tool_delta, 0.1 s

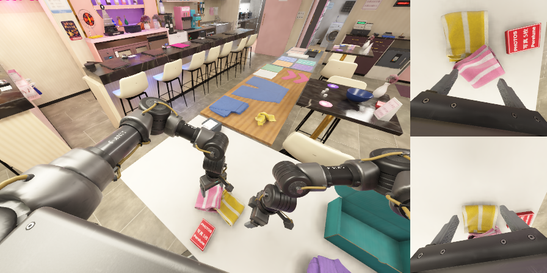R 197 644 181, -16 98 7, -49 -2 -87, 93. L 36 642 283, 1 100 -6, -87 -2 -49, 89. Base. Head 15 45. Camera 754, 0 71 71, 100 0 0

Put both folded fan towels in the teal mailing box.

R491497503499500503500 L491504502501503481504 B500500500
